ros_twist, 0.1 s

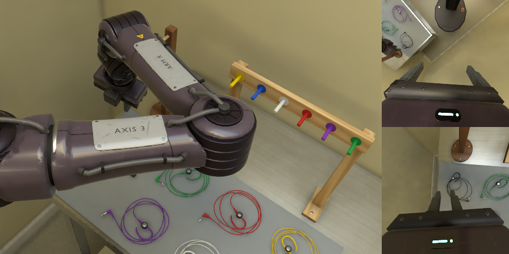R 422 -399 169, 29 0 -96, -55 -82 -17, 24. L 373 -53 500, 0 0 -100, 0 100 0, 110. Camera -234 -396 911, 60 -17 -78, -15 -98 9

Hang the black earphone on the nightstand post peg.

right_twist: {linear: {x: 0.058, y: 0.007, z: -0.126}, angular: {x: -0.16, y: 0.25, z: -0.90}}
right_gripper: {position: 0.024}
left_twist: {linear: {x: 0.000, y: 0.000, z: 0.000}, angular: {x: 0.00, y: 0.00, z: 0.00}}
left_gripper: {position: 0.110}
